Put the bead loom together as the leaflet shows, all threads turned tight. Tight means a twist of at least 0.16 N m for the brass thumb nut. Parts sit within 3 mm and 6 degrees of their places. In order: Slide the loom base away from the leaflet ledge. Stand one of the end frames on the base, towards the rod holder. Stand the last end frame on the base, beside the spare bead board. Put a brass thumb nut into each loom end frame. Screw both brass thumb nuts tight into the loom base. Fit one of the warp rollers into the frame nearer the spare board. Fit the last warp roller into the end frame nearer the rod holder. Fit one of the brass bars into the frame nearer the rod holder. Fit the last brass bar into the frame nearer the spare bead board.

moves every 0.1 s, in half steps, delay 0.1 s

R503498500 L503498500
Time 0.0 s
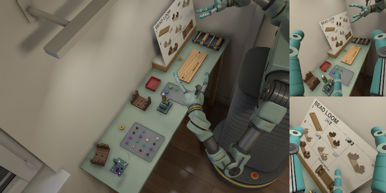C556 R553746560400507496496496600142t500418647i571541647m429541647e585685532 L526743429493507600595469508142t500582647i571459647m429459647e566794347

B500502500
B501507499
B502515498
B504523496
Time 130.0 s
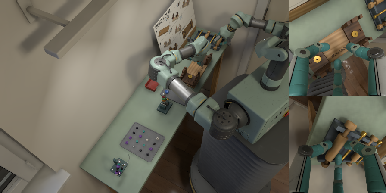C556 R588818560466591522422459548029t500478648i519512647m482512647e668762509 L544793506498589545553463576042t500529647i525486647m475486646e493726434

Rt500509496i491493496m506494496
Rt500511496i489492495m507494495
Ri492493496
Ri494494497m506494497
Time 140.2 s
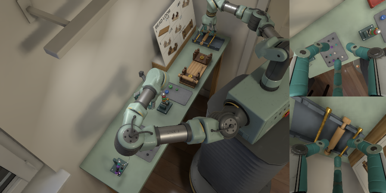C556 R568809573490599506416488553044t500470647i526515647m474515646e625747519 L473761418469593521553498585042t500529647i525486647m475486646e466704340

R497556500
R497544500t500504500i496498500m503498500
R500524500t500512500i490494500m510494500
R501510498i490494500m510494500
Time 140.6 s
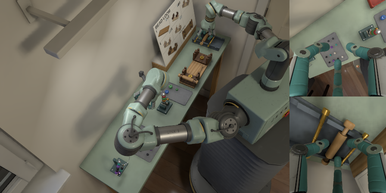C556 R568818573489599507416487553041t500472647i525515647m475514647e622752518 L473761418469593521553498585042t500529647i525486647m475486646e466704340

Rt500502499i497498499m502499499
Rt500503497i496497497m504497497
Rt500506496i493495495m506495495
Ri494495497m506495497
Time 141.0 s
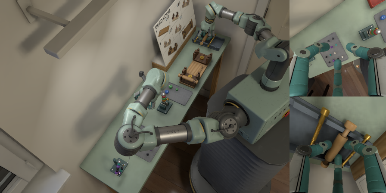C556 R567819573489599507416487553029t500477646i518512646m481512646e622752518 L473761418469593521553498585042t500529647i525486647m475486646e466704340

Rt500507498
Ri496495498m504496498
hold
hold
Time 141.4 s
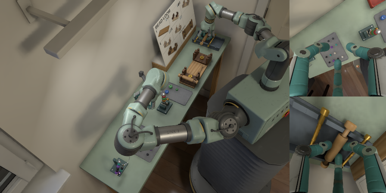C556 R567819573489599507416487553024t500478646i515511645m485511644e622752518 L473761418469593521553498585042t500529647i525486647m475486646e466704340

R503476497
R501458498501496498500
R501444498501476498500
R503444497504452498500
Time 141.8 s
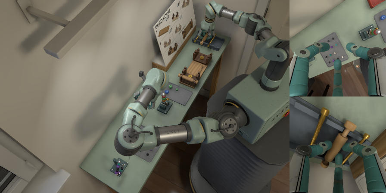C556 R567815573489599507416487552023t500478646i514511644m486511644e623749518 L473761418469593521553498585042t500529647i525486647m475486646e466704340

R502444494511420499500
R503442490520400498500
R502442486529386496500
R503442481535382493500
